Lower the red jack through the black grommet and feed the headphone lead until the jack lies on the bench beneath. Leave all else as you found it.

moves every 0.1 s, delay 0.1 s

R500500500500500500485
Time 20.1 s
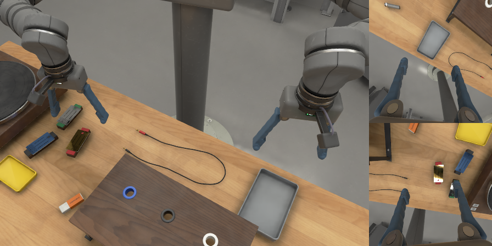C552 R430661378500600500401500516124e383611445 L558642339500600500401500516124e617594397

R502501500501499500500
R505501501502497501469
R510503502504493502500
R517505503506488503460
R523508504509484504482
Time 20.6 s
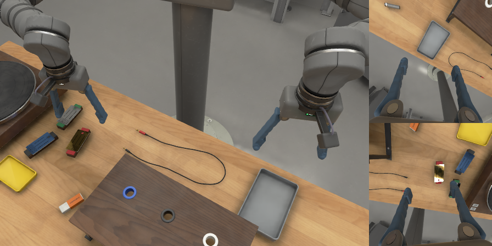C552 R431661378499600502401499514095e384611444 L558642339500600500401500516124e617594397

R528510504511481505483
R530511505512479506500
R531510505512479506484
R531510506512478506500
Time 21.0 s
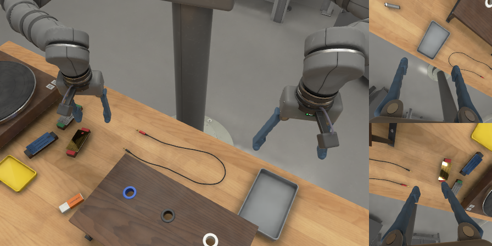C552 R439664380493599512400494494062e391609436 L558642339500600500401500516124e617594397

R532510505512478506484
R532510505513478506500e541488473
R532510505513478506489e543484473
R531510505512478506500e544483475
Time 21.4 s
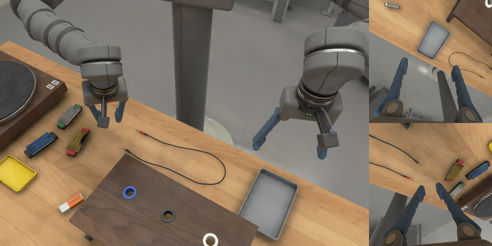C552 R449667382482596522405490469032e403607428 L558642339500600500401500516124e617594397

R530511505512478506500e546484477
R530513504512478506500e549490480
R529514504512479506500e551495483
R527517504512479506500e552499486
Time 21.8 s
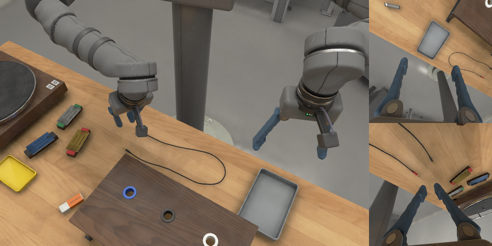C552 R459671383469590530417490446022e418602420 L558642339500600500401500516124e617594397

R525520503512478506500e551505489
R522523503512478506500e550509493
R518525502512479505500e548513496
R513525502510481505500e542515499
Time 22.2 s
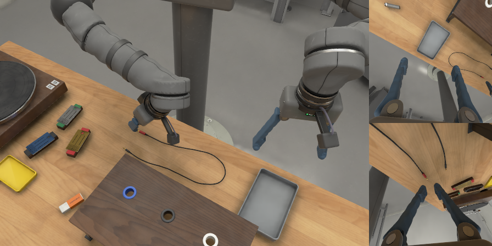C552 R467677384456584533433493426022e434602416 L558642339500600500401500516124e617594397

R509524501509483504500
R505521501506487503500
R503519500
R502514500
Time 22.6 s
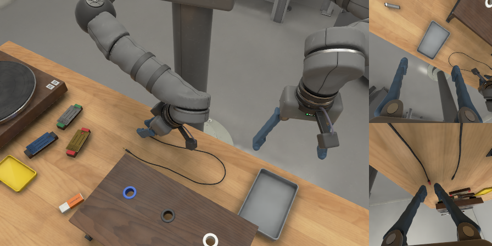C552 R470684385446577532448499414022e447608416 L558642339500600500401500516124e617594397

hold
hold
R500501500
hold
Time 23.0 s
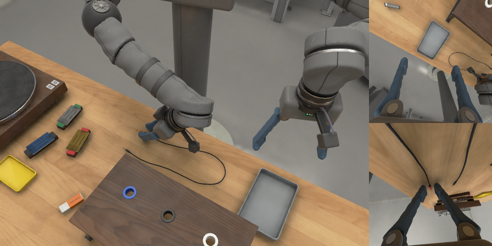C552 R471688385444577532451500413022e449611417 L558642339500600500401500516124e617594397

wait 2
R500502500
R500504500
R500506501500499500500
R500507501
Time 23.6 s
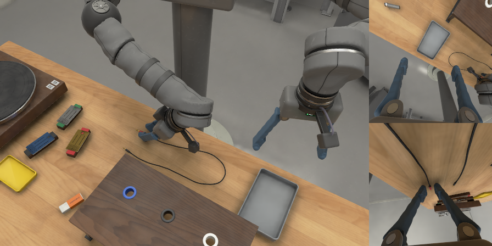C552 R471688385444577531451500413022e448611417 L558642339500600500401500516124e617594397

R500507500
R500506500
R500500500
hold
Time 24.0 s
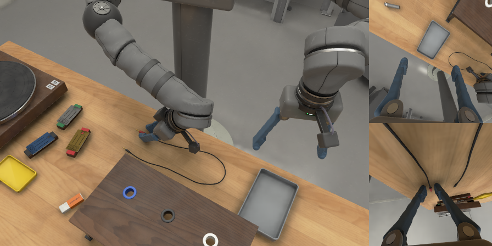C552 R471689385444577531451500413022e449612417 L558642340500600500401500516124e617594397

hold
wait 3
R500501500
R500502500500500500478
hold
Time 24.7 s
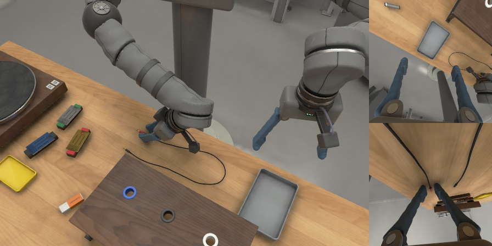C552 R471689385444577531451500413022e449612417 L558642339500600500401500516124e617594397

hold
hold
hold
hold
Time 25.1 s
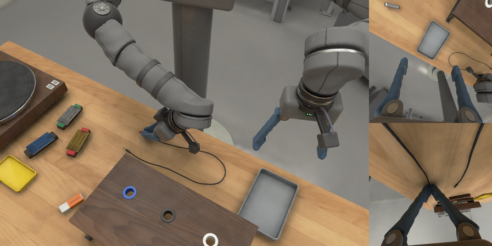C552 R471690385444577531451500413000e449612417 L558642339500600500401500516124e617594397

hold
R500494500
R500488500
R499479500
R499476500
R499480500
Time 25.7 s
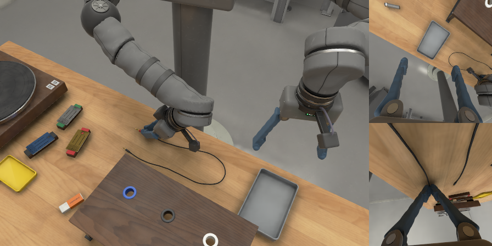C552 R471687385444577531452500413000e448610417 L558642339500600500401500516124e617594397

R500489500
hold
hold
hold
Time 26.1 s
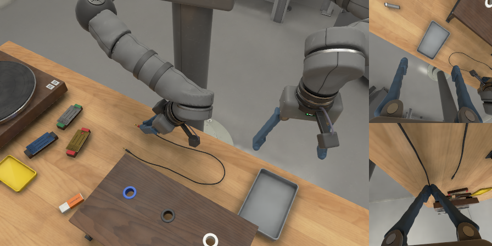C552 R471682385444577531452500413000e447605416 L558642339500600500401500516124e617594397

hold
hold
R501496497499500499500
R502492493497501496500
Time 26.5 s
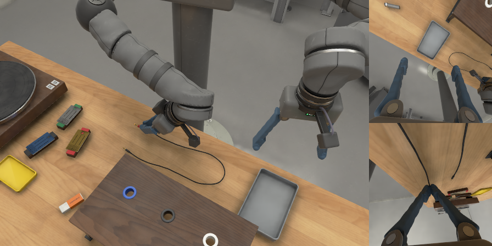C552 R471682385444577531451500413000e447605416 L558642339500600500401500516124e617594397

R504484485494502492500
R506478479491503489500
R508471472489503485500
R510467468487504483500e471490501
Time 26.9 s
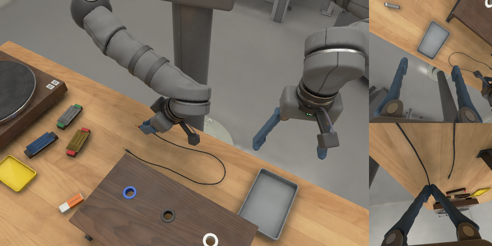C552 R471679382448581529450499413000e443603415 L558642339500600500401500516124e617594397

R510463465486504481500
R511462465485505481500
R510462464485505481500
R510462464484505481500
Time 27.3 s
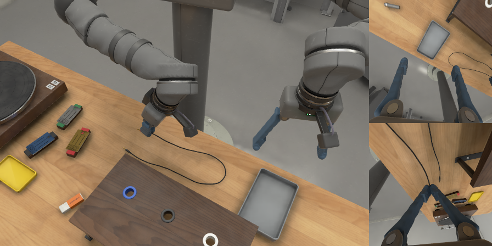C552 R475667371468593517446496416000e434600416 L558642339500600500401500516124e617594397

R511463462484504481500
R512465460484504481500
R512468457485504481500
R513472455485505481500
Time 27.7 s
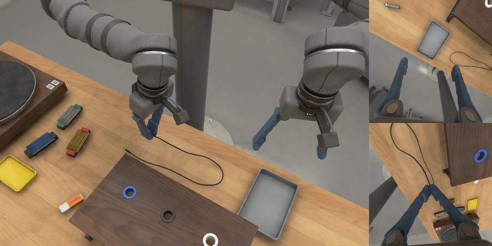C552 R479655359488599501440494420000e427598417 L558642339500600500401500516124e617594397

R513477452485505481500
R513483450484505480500
R514489448484505480500
R514495447484505480500
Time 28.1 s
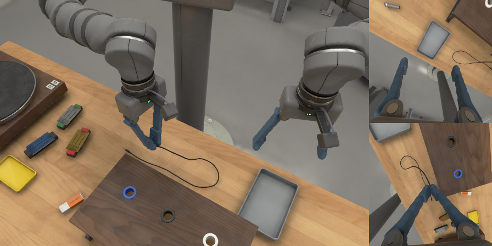C552 R483647344509599486435495424000e426600417 L558642339500600500401500516124e617594397

R514500446483505481500
R514504447483505481500
R514505449484504482500
R513505453485504483500
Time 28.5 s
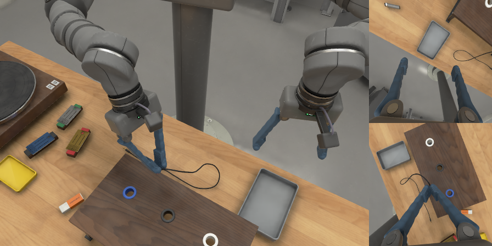C552 R487646328528591469430497428000e428606418 L558642339500600500401500516124e617594397

R511505460487504486500
R509504466490503488500
R507504474493502492500
R506503481
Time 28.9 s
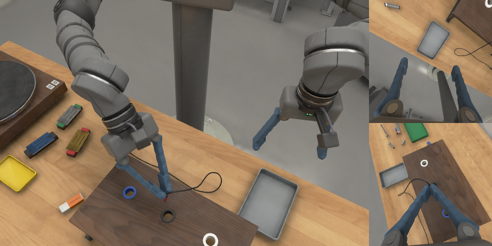C552 R491648314541580456427500431000e432610418 L558642339500600500401500516124e617594397

R504502489
hold
R501501498
hold
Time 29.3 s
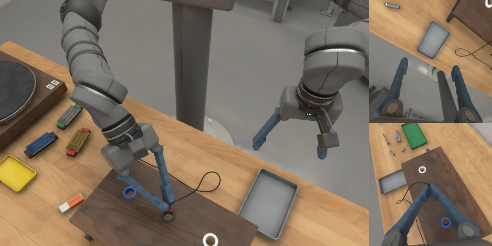C552 R492648309544577454427501432000e436609417 L558642339500600500401500516124e617594397

hold
hold
hold
hold
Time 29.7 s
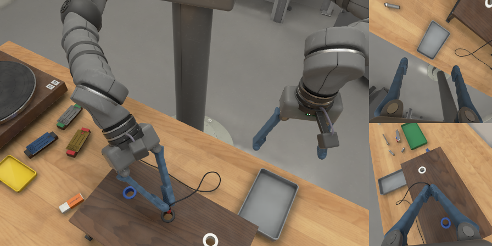C552 R493648309544577453427500432000e436610417 L558642339500600500401500516124e617594397

hold
hold
hold
hold
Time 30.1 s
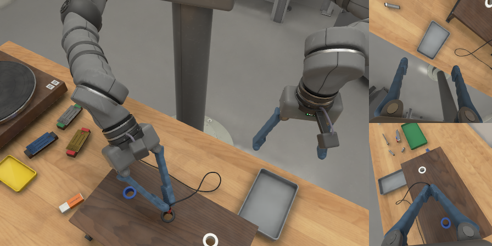C552 R493648309544577453427500432000e436610417 L558642339500600500401500516124e617594397

hold
hold
hold
hold
